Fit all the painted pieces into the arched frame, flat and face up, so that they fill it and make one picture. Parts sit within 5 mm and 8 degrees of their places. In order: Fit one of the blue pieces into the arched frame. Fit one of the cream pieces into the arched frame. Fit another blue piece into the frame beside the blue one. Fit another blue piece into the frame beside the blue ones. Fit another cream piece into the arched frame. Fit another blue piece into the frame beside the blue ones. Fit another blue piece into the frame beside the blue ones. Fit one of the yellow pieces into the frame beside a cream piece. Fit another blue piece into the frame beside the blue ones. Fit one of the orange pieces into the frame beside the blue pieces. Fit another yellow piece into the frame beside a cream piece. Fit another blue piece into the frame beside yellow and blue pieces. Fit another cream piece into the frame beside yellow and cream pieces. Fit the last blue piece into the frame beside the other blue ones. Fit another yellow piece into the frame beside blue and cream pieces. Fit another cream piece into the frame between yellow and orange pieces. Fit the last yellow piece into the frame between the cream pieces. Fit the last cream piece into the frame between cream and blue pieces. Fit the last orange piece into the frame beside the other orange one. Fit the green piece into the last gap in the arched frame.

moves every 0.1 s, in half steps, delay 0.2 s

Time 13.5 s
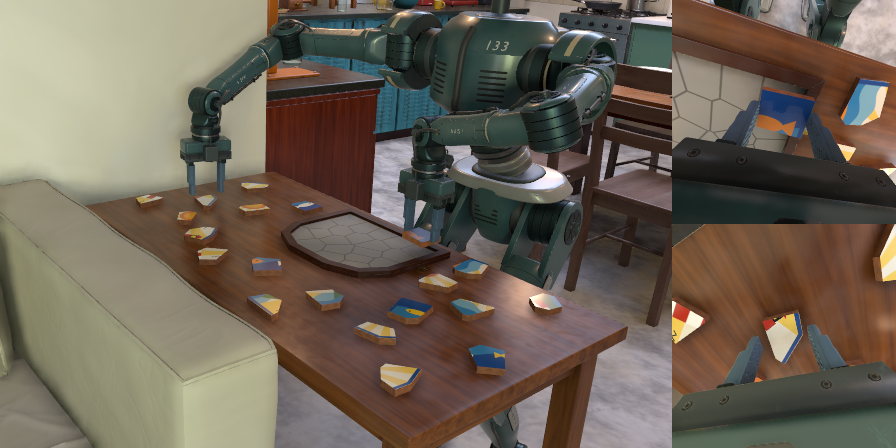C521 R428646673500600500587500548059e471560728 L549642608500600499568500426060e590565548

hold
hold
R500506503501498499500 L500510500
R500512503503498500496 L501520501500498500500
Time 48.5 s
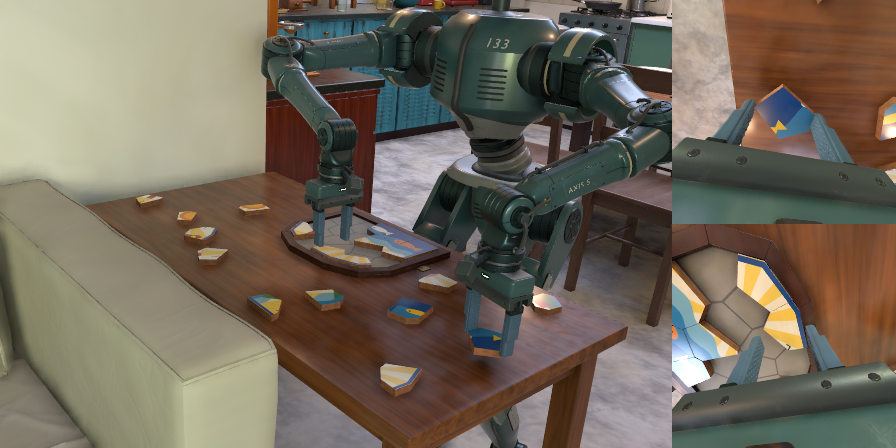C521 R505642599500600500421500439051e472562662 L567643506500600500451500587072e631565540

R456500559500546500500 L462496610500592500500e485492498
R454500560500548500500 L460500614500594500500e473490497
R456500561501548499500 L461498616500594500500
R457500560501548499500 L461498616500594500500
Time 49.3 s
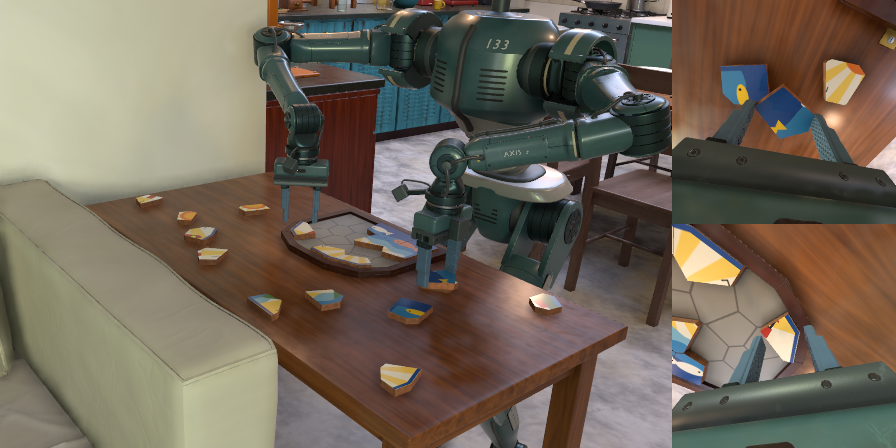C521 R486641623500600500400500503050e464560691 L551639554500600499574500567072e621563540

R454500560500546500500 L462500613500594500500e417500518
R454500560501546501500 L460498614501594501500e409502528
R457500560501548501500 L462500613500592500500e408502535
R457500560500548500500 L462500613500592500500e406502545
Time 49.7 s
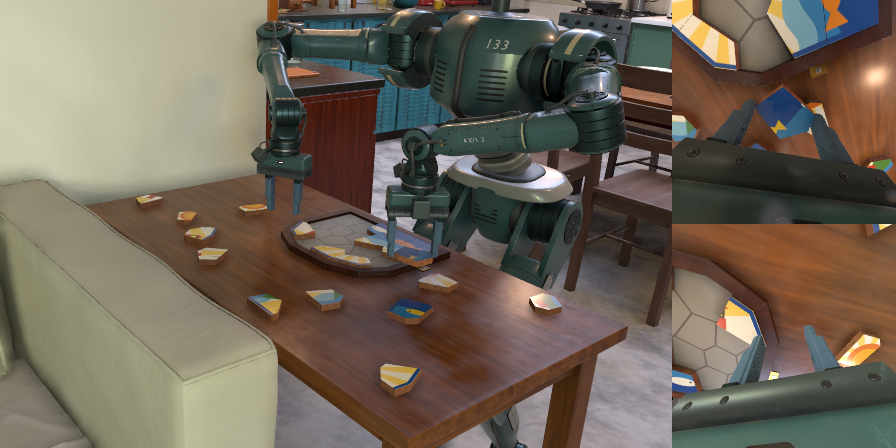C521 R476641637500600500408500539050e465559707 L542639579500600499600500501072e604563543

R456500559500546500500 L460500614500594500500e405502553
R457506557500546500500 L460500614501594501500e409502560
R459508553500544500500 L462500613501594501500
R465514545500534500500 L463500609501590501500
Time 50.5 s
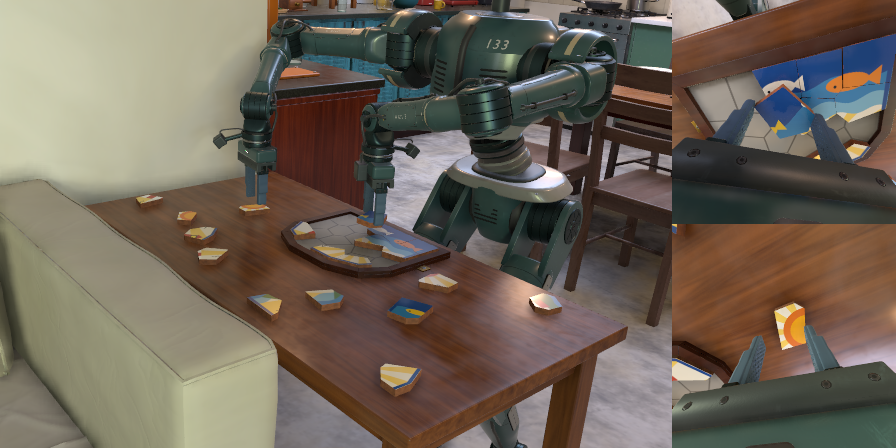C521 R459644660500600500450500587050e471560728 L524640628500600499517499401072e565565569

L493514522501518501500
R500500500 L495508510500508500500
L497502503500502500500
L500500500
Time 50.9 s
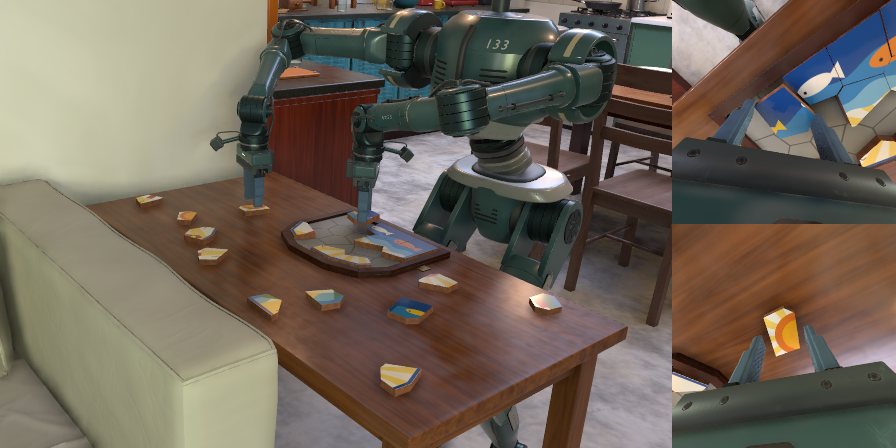C521 R458646662500600500454500589050e472560729 L520644639500600500487500401072e559568578

hold
hold
R501504499 L504500499
R503510500501502501496 L506502497
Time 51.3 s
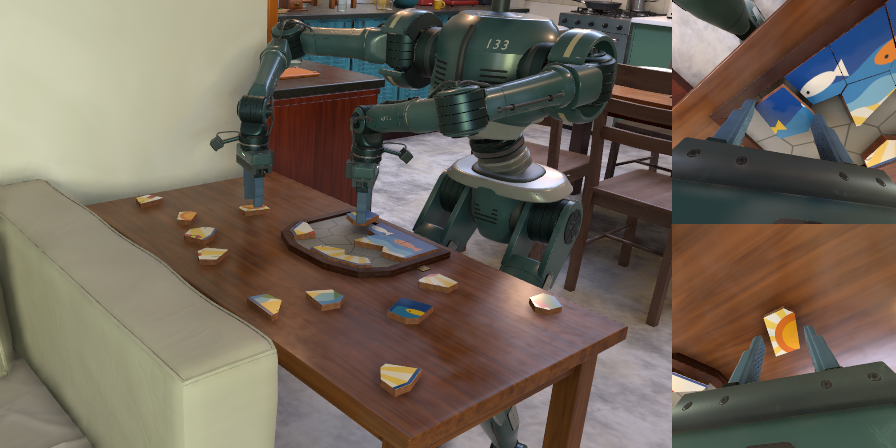C521 R458646662500600500454500589050e472560729 L520644639500600500486500401072e559568578

R503514500 L504504499
R501516499 L500504500
R500514500 L500510500
R500508500 L500516500
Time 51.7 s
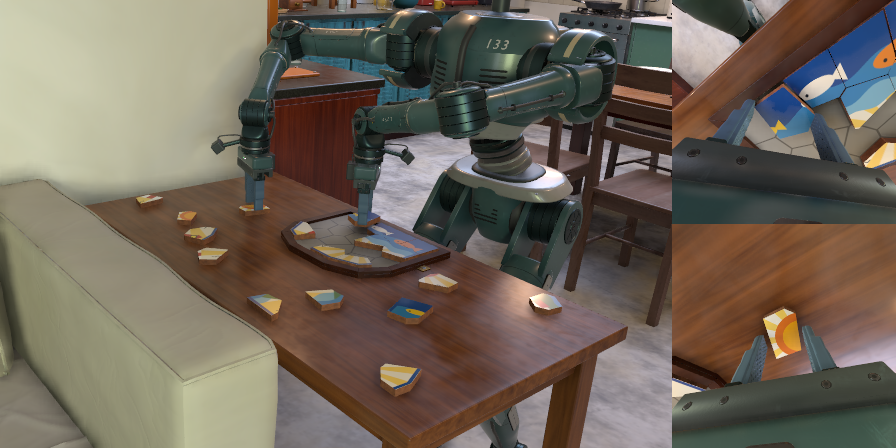C521 R458648662500600501455499589046e471560728 L521645639500600500486500401072e559568578

R500504500 L503512500
hold
L503500500
hold
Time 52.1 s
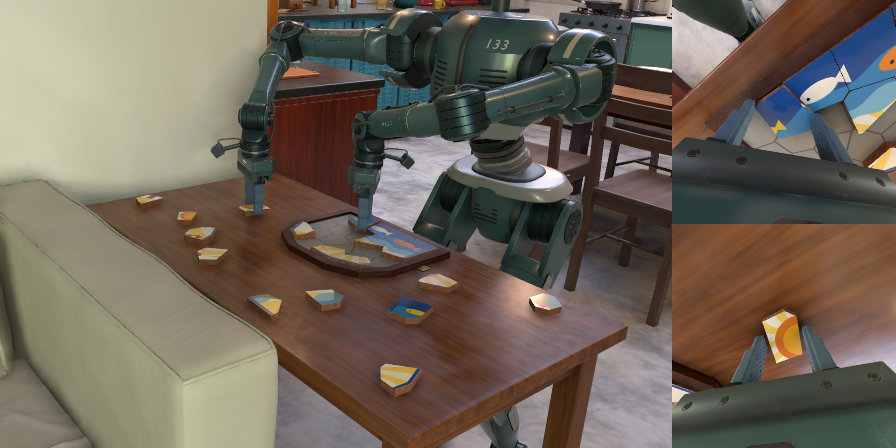C521 R458650662500600501455499589046e471561728 L521647639500600500486500401072e559570578

hold
L500500500
R500500500500500500487 L500500500500498500510
L500500500500498500507
L500500500500500500500
hold
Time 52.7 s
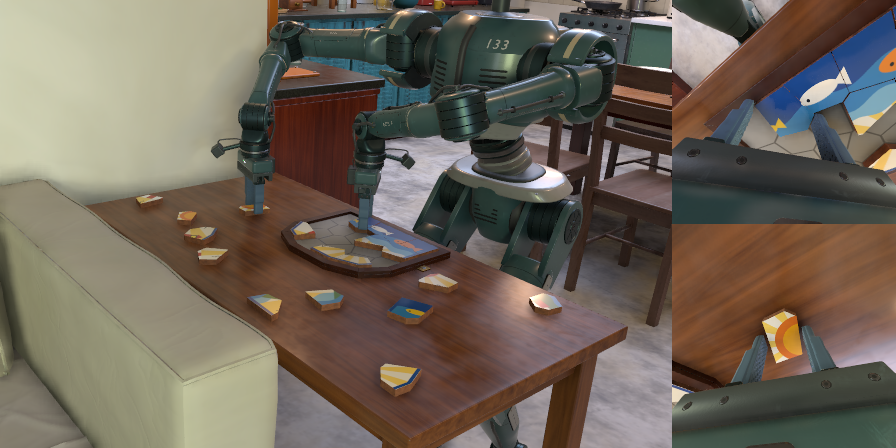C521 R458650662500600501455499589041e471561728 L522647639500600500487500401079e559570578

R500496500 L500498500
R500484500497500500495 L500486500
R500472500 L500474497500498500500
R501464501 L501474480500488500500
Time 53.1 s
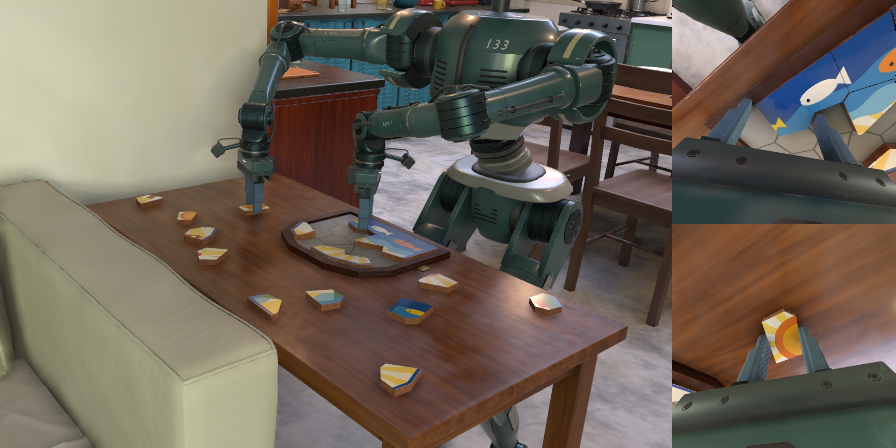C521 R458650662500600500455500589037e471561728 L522647639500600500486500401079e559570578

R503460497500498500500 L501478459501474499478
R513464488500488500500 L501488424501454499500e535484447
R532472476501474499500 L501496394499436499500e550484433
R559482455500454500500 L500494371499422499500e565486426
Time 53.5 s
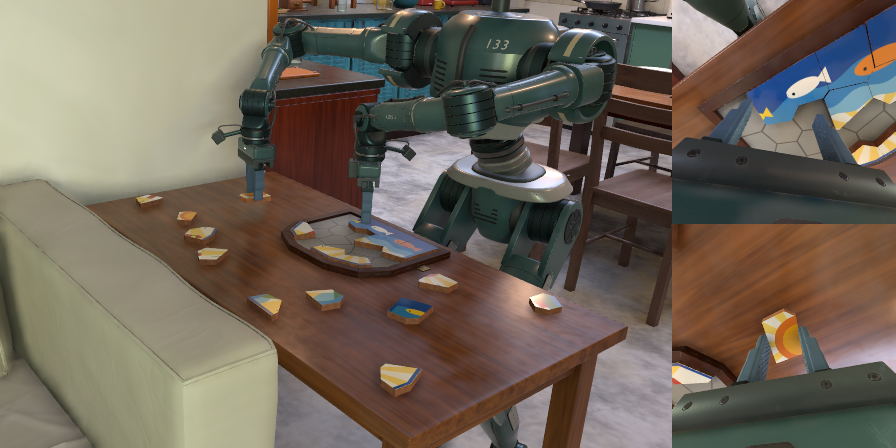C521 R459642661500600499453500588037e472560731 L522641633500600501501501400073e561567574

R581494438500438500500 L500486365500416500500
R599498427500426500500e470496422 L500476363500416500500
R607498422500420500500 L500470360499416499500
R608490419500418500500 L502468358499414499500
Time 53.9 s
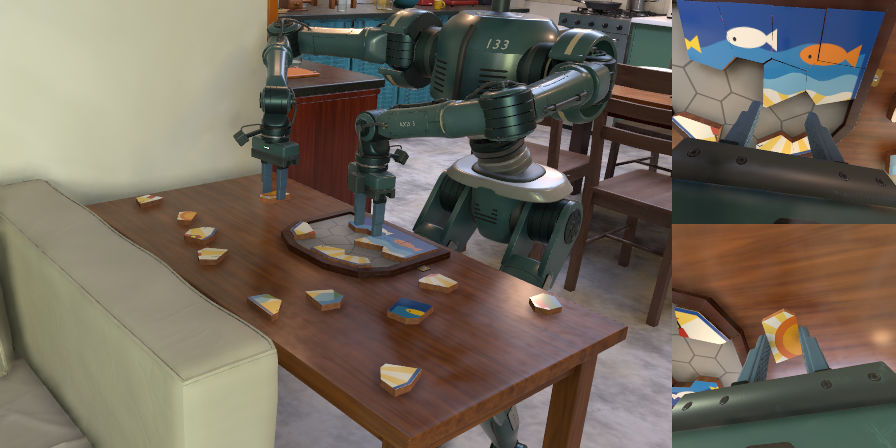C521 R473639650500600500423500564037e469559724 L522639604500600500558500418057e575564558

R608482419500416500500 L500468360499412499500e560482465
R609470421500416500500 L500468363499414499500e549482474
R610462419500416500500 L500468360500414500500e541482479
R610460419500418500500 L502470358500414500500e532484485
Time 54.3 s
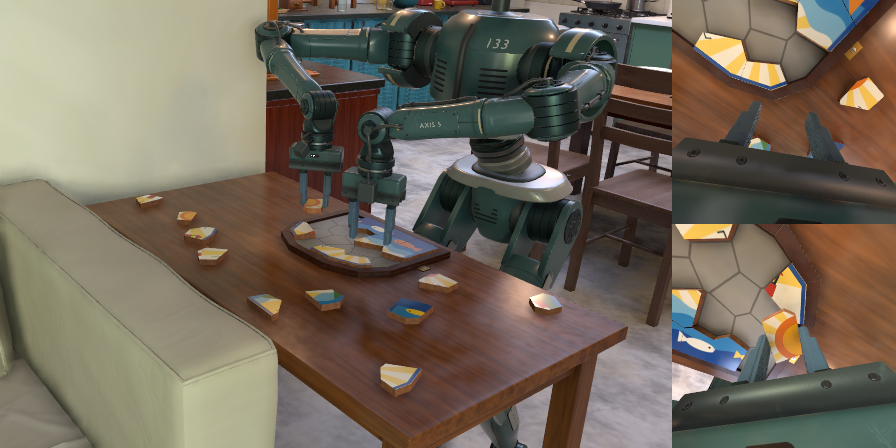C521 R497636633500600500400500505037e464558700 L522631573500600500596500472057e590560548

R609460418500418500500 L500468360499416499500e519490491
R609458418499416499500 L500468365499418499500e503492497
R609460421499418499500 L501474375500422500500
R603462423500420500500 L500478398500436500500
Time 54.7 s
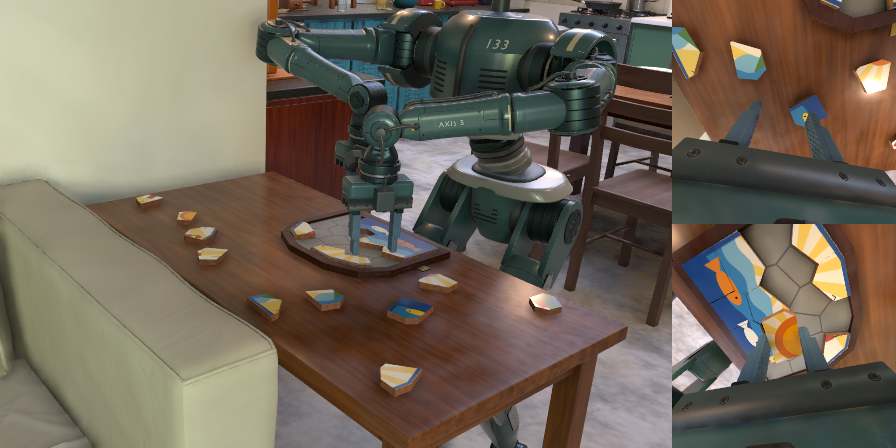C521 R522627615500600500417500444037e468554670 L523624542500600500593500537057e597557545

R599464427500424500500 L498484421499452499500
R581470441500438500500 L498490450499470499500
R563476454499452499500 L499494474500484500500
R540484470499468499500 L498498489499492501500
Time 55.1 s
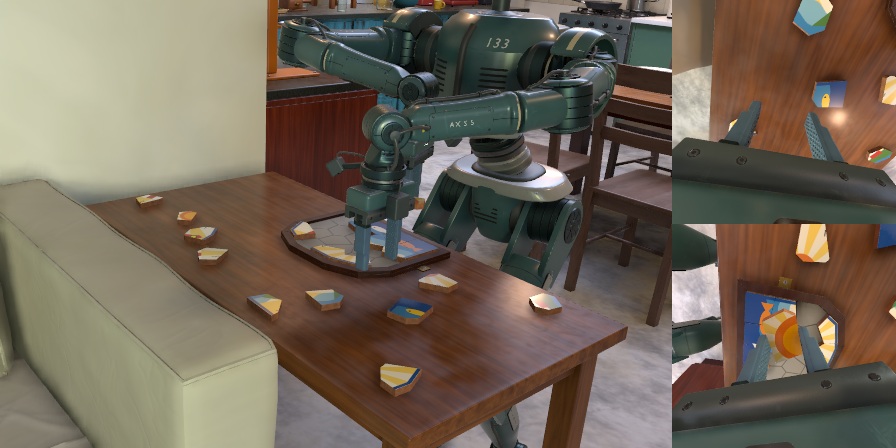C521 R544619599500600500463500407037e483551645 L523619521500600501568499574057e594557546

R522492483500482500500
hold
R501498499
hold
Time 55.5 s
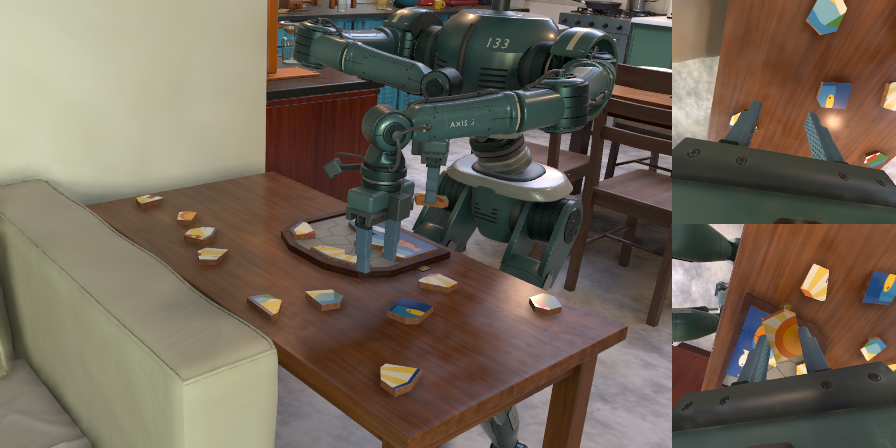C521 R552616593500600500483500401037e491550637 L523619518500600500563500577057e592557547

hold
R500502500
R500508500e499504501 L500508500e499502501
R500522500e499518501 L500522500e499516501
R500536500e499532501 L500536500e499532501
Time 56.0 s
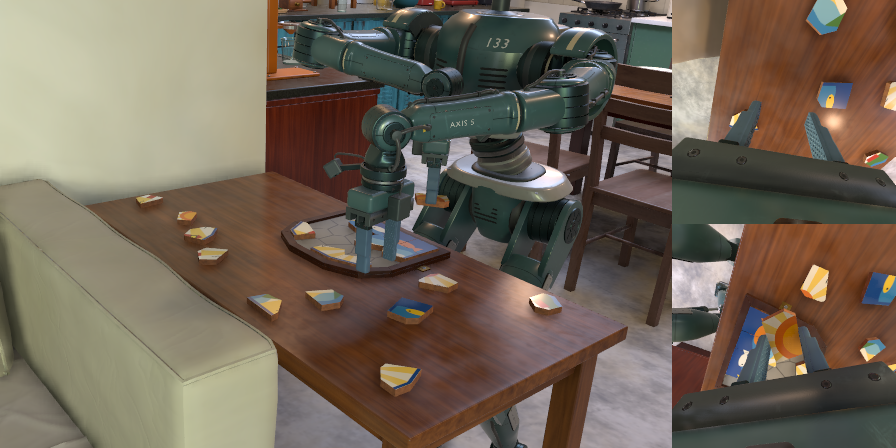C521 R552616593500600500483500401037e491550637 L523619518500600500564500577057e592557547

R500548500e500542500 L500548500e499544501
R500550500e500546500 L500550500e499548501
R500544500e499544501 L500544500e499544501
R500542500e499544501 L500542500e499544501
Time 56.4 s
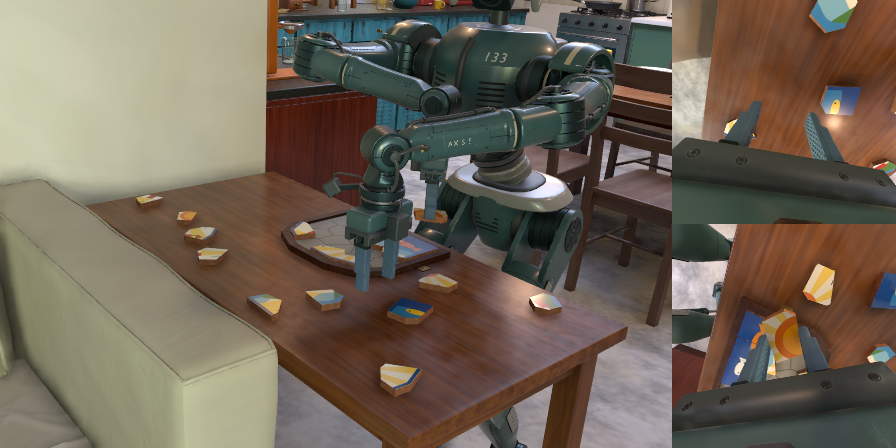C521 R552625593500600500483500401037e492557636 L523628518500600500564500577057e592563547

R500544500e499544501 L500544500e499546501
R500544500e499544501 L500544500e499544501
R500542500e499544501 L500544500e500544500
R500538500e499542501 L500538500e500542500
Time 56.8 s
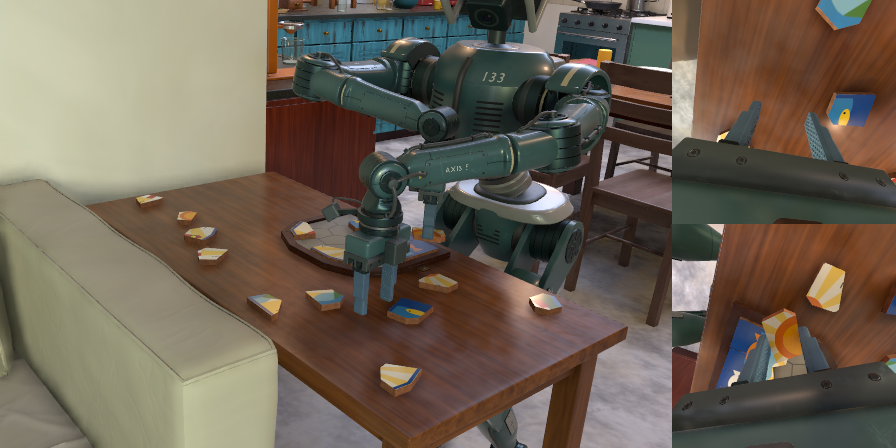C521 R552635593500600500483500401037e492567636 L523638518500600500564500577057e592573547

R500528500e499534501 L500528500e500534500
R500512500 Le499520499
hold
hold
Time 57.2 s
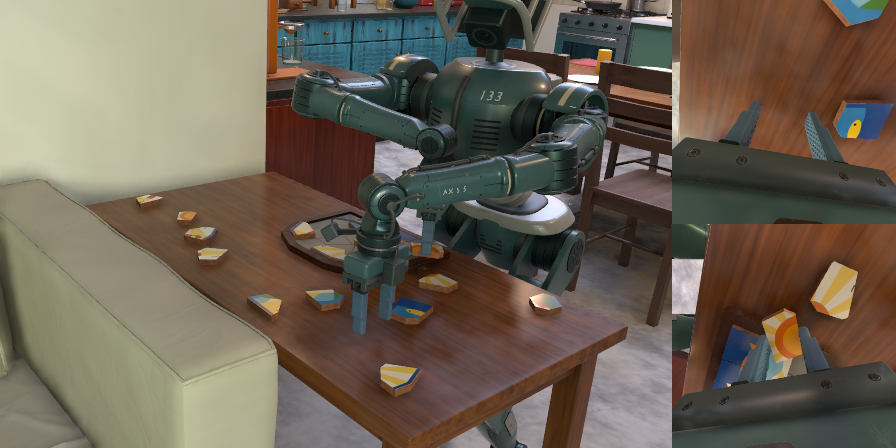C521 R552642593500600500483500401037e491576637 L523646518500600500564500577057e592582547

hold
hold
hold
B502497492
B507490475
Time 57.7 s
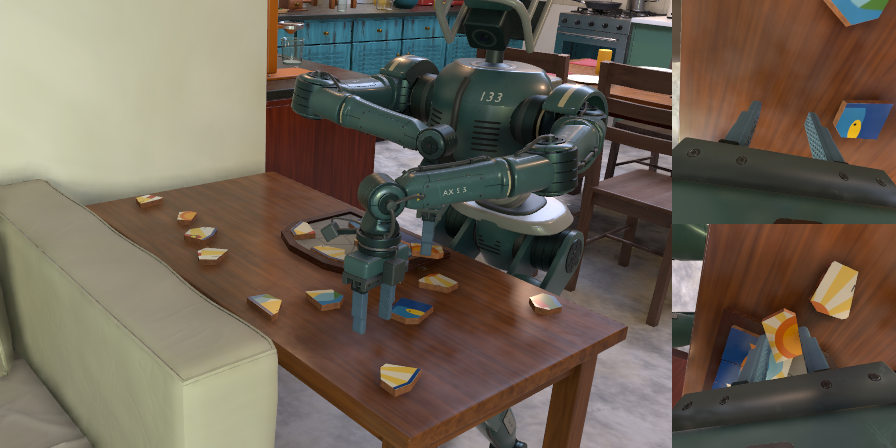C521 R552642593500600500483500401037e491576637 L523645518500600500564500577057e592583547

B512482458
R496500501499500499500 L497502503 B515477448
R499500501 B515477447
B513481455
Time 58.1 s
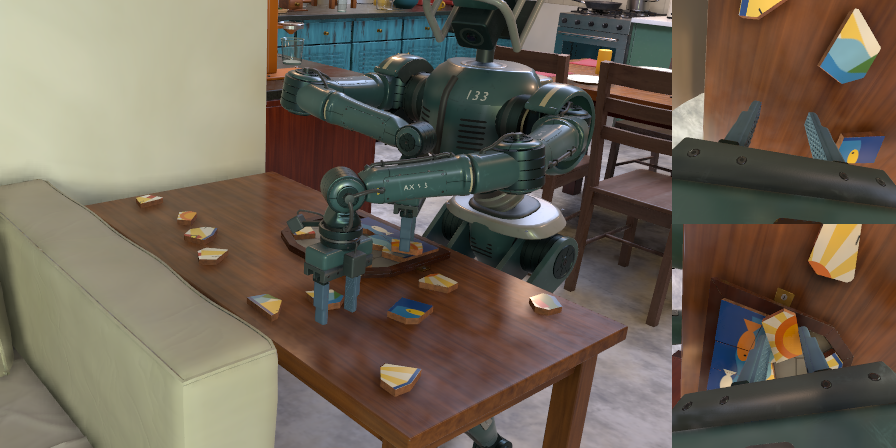C521 R539642598500600500474500403037e485576644 L503645526500600500571500571057e579583548

B508488471
L503500497500500500500
hold
L501500499
